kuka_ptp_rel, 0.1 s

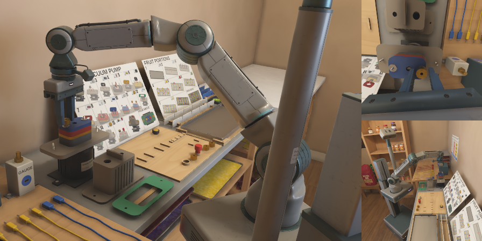R joints -26 46 47 66 -32 81 -154, 455 470 200, 0 -1 -100, -68 74 0, 32. Torso joints 448. Base. Camera -482 594 563, 82 -44 -35, -44 -89 9

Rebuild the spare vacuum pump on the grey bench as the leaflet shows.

GRIP(0.0)
